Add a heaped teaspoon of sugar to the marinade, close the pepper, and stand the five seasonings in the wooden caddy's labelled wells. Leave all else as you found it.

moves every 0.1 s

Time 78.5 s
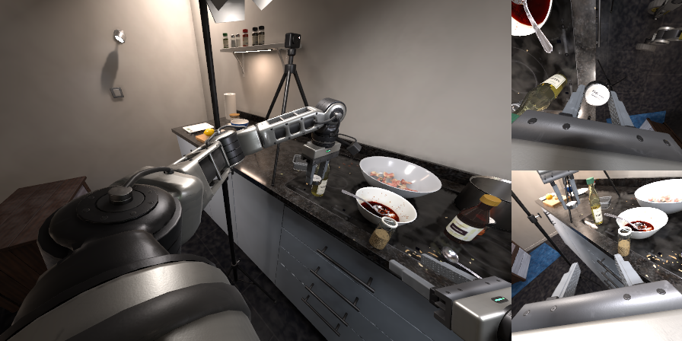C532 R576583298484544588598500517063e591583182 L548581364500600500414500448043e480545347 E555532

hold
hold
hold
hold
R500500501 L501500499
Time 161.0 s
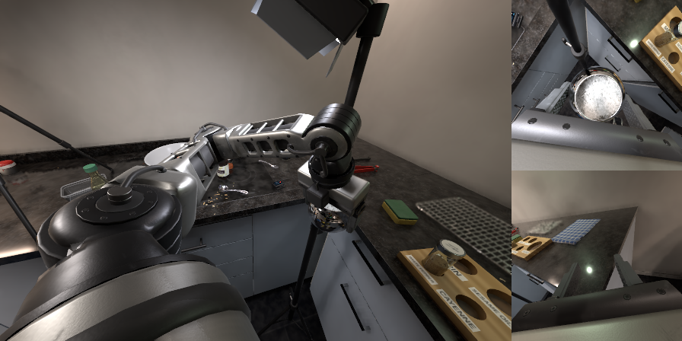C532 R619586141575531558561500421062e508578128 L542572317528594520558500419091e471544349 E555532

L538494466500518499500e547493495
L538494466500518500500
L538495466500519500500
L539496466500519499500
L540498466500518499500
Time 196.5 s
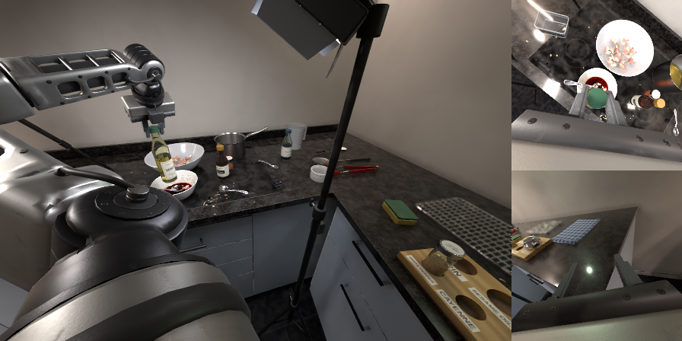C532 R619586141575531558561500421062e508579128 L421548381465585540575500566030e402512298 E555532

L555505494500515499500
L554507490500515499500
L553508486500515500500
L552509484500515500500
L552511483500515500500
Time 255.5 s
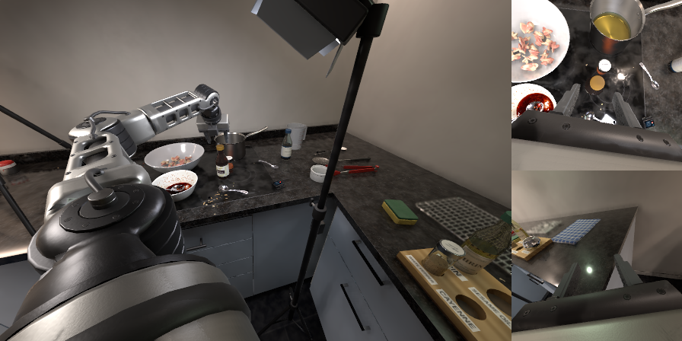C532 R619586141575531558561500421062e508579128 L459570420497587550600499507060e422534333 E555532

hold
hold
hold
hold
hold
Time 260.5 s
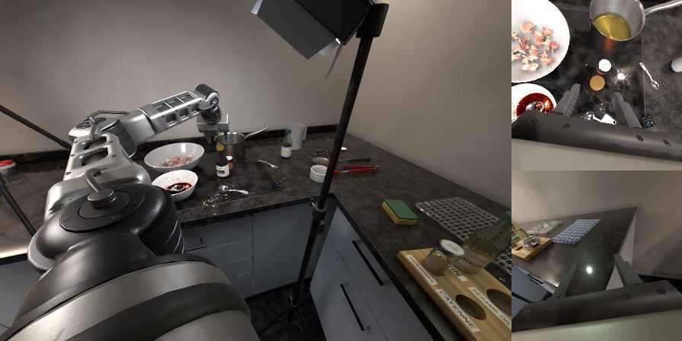C532 R619586141575531558561500421062e508579128 L459570419497587550600499507060e422534333 E555532

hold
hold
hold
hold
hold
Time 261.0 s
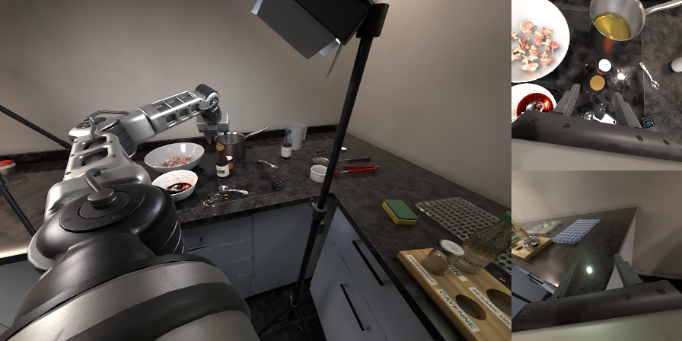C532 R619586141575531558561500421062e508579128 L459570419497587550600499507060e422534333 E555532

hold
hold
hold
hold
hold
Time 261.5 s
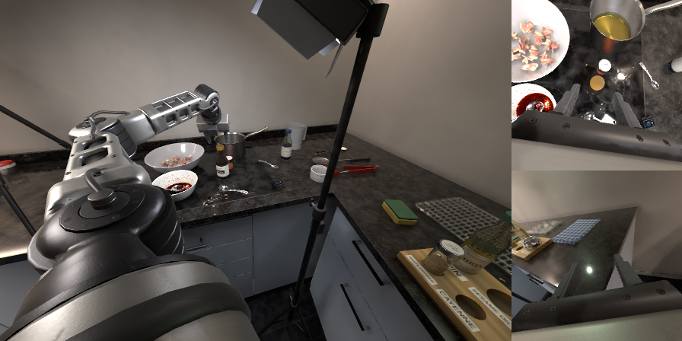C532 R619586141575531558561500421062e508579128 L459570419497587550600499507060e422534333 E555532

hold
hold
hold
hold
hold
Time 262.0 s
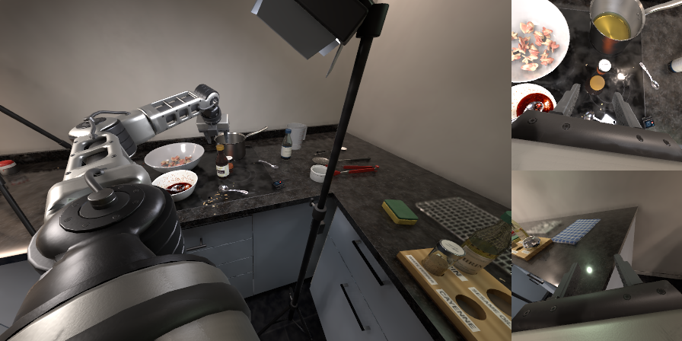C532 R619586141575531558561500421062e508579128 L459570419497587550600499507060e422534333 E555532

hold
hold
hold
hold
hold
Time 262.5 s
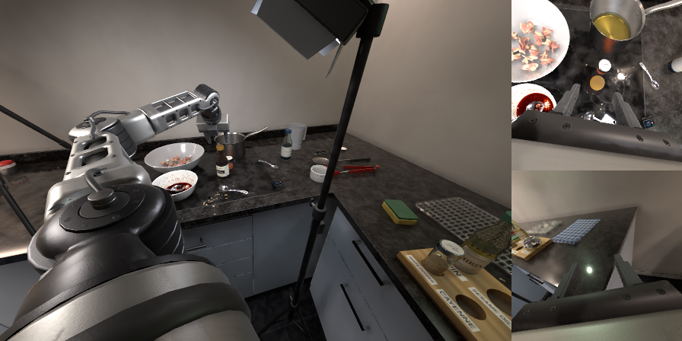C532 R619586141575531558561500421062e508579128 L459570419497587550600499507060e422534333 E555532

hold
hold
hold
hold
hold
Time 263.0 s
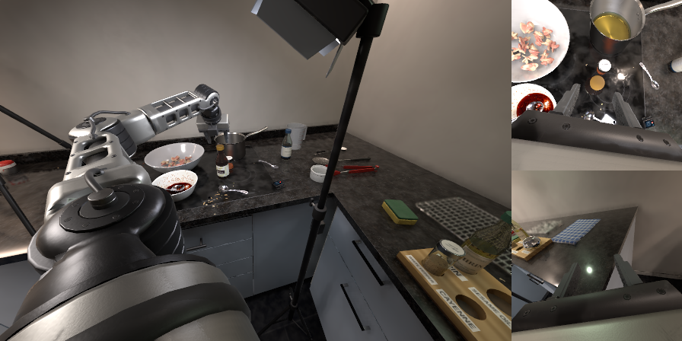C532 R619586141575531558561500421062e508579128 L459570419497587550600499507060e422534333 E555532

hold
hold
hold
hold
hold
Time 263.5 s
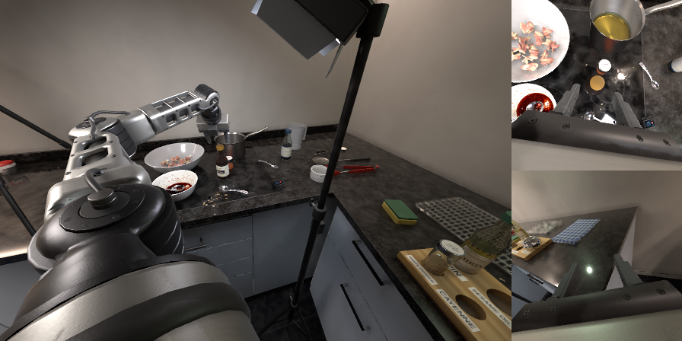C532 R619586141575531558561500421062e508579128 L459570419497587550600499507060e422534333 E555532

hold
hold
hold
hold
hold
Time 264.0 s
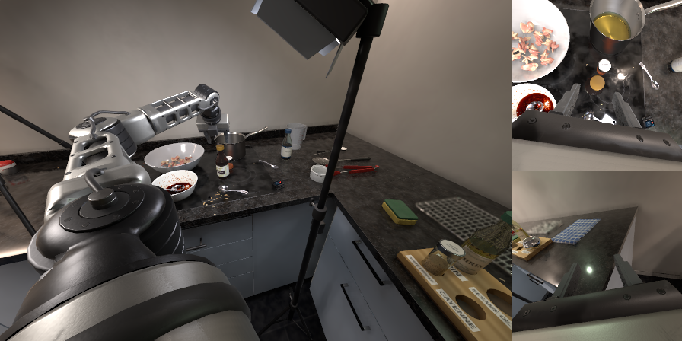C532 R619586141575531558561500421062e508579128 L459570419497587550600499507060e422534333 E555532

L500505503
L500510506
L500515509
L500518510501500501500
L499520511
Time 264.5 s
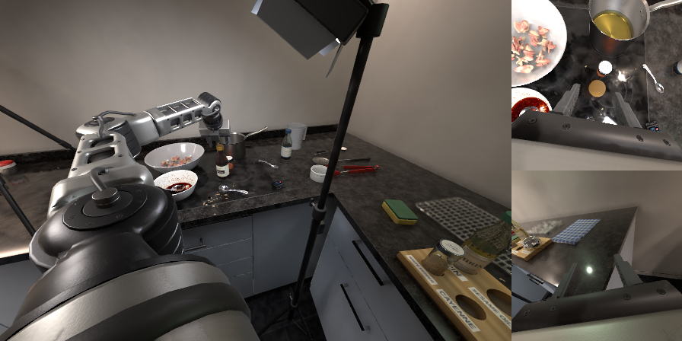C532 R619586141575531558561500421062e508579128 L459577423496586550600500507060e423534334 E555532

L499520511
L500516509
L500512506
L499506503
hold
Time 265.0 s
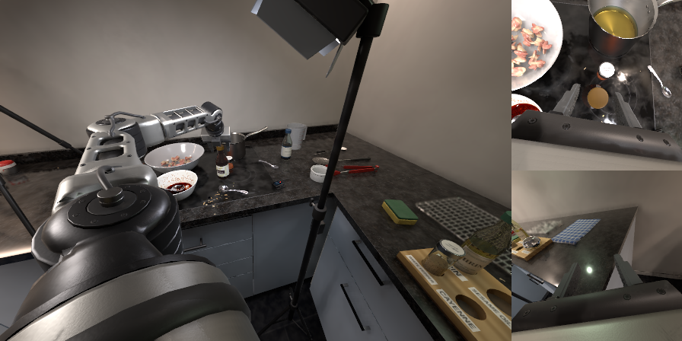C532 R619586141575531558561500421062e508579128 L459583427496586550600500507060e426535336 E555532

hold
L500500500500500500496
hold
L500500500500500500496
hold
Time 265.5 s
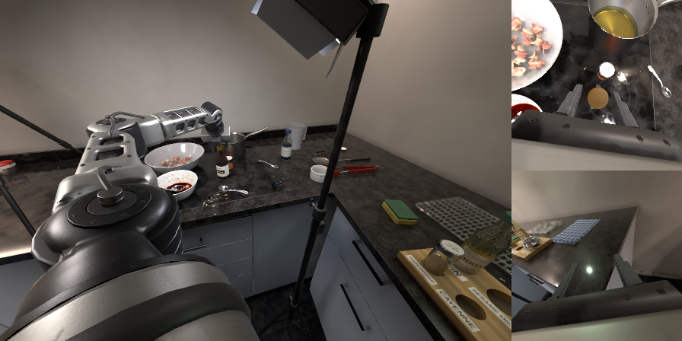C532 R619586141575531558561500421062e508579128 L459583427496586550600500507052e426535336 E555532

L500500500500500500496
hold
L500500500500500500496
hold
L500500500500500500496
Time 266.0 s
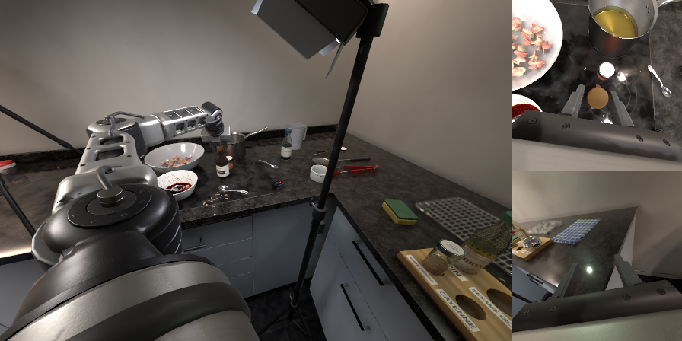C532 R619586141575531558561500421062e508579128 L459583427496586550600500507040e426535336 E555532

hold
L500500500500500500496
hold
L500500500500500500496
hold
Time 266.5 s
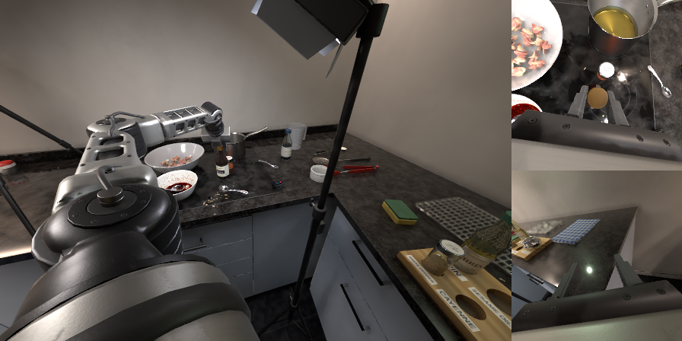C532 R619586141575531558561500421062e508579128 L459583427496586550600500507032e426535336 E555532

L500500500500500500496
hold
L500499500
L501493498500501500500
L503485495500502500496
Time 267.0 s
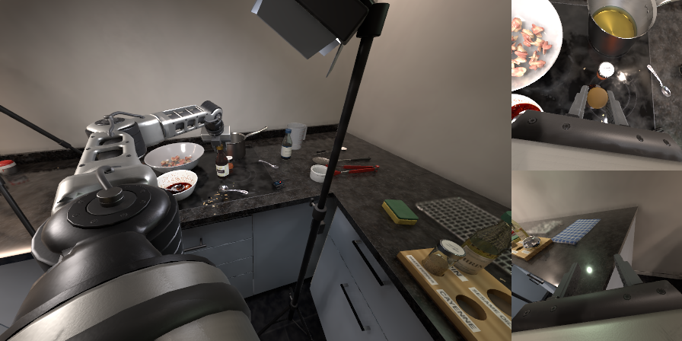C532 R619586141575531558561500421062e508578128 L459582426497586550600500506031e426535336 E555532

L505477491500502500500
L508473485500502500500
L513478476500503500500
L519485467
L524491460500502500500
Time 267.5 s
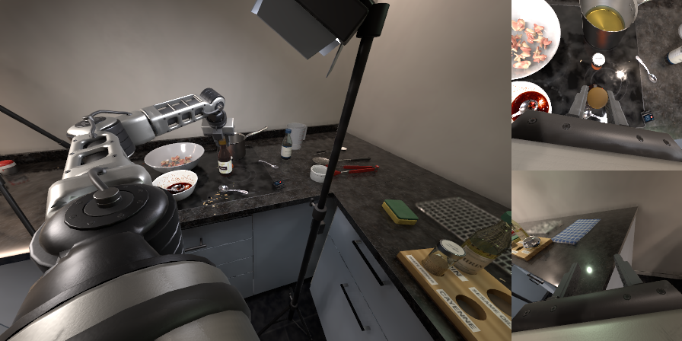C532 R619586141575531558561500421062e508578128 L466572414499586551600501502031e421534332 E555532

L528495455500502500500e488502491
L529497453500502499500e491503493
L529497453500502499500
L529498452499503500500
L529498452499503500500
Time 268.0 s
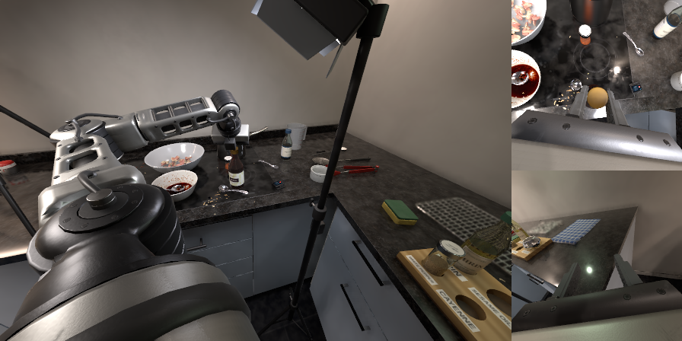C532 R619587141575531558561500421062e508579128 L481570389501586551600500497031e417534329 E555532

L531497453499503500500
L532498454499504500500
L533498455500506500500
L534498455500507500500
L535498456499508500500
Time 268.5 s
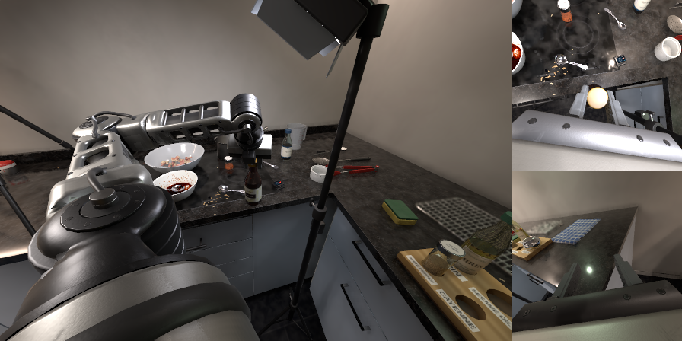C532 R619586141575531558561500421062e508579128 L499569365506586551599500487031e423534334 E555532

L536498457499509500500
L537499458500511500500
L538499458500512500500
Re500500500 L540499459500513500500e544498520
L541498461500514499500e547495517
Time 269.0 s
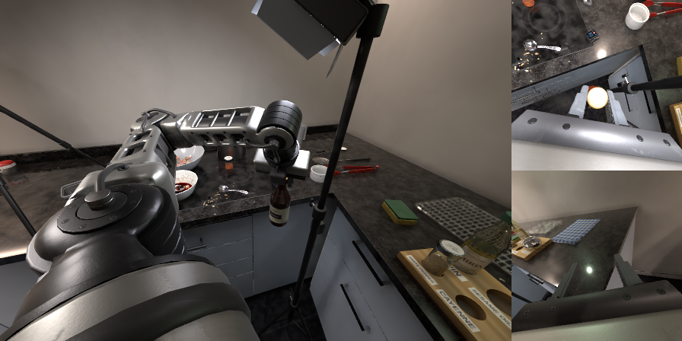C532 R619586141575531558561500421062e508579128 L519569343517586548594501466031e443534345 E555532

L541498462500515500500
L541499461499516500500
L543499462499518500500
L543499463500518500500
L543499463500518499500e549496498
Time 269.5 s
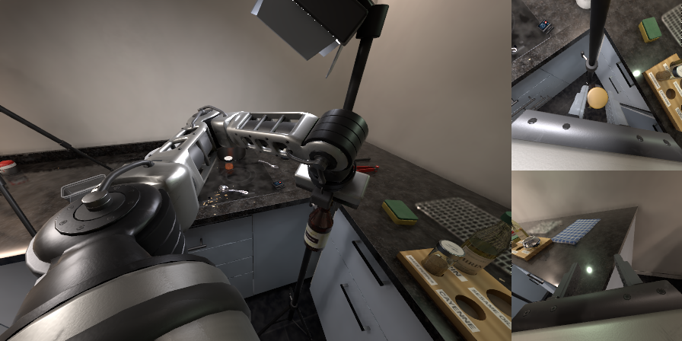C532 R619587141575531558561500421062e508579128 L542569322530586540579501439031e471534349 E555532

L543500463500518499500
L543499463500518499500
L544499463500518500500
L545499466500518500500
L546500469499517500500
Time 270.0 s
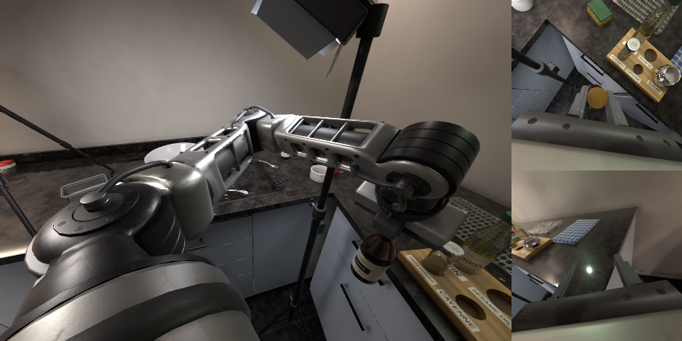C532 R619586141575531558561500421062e508579128 L566569303542587528555501416031e497533344 E555532

L546500474499515499500
L546500478500513499500
L542500483500511499500
L537500487500509499500e521498486
L535500491500508499500e518497487
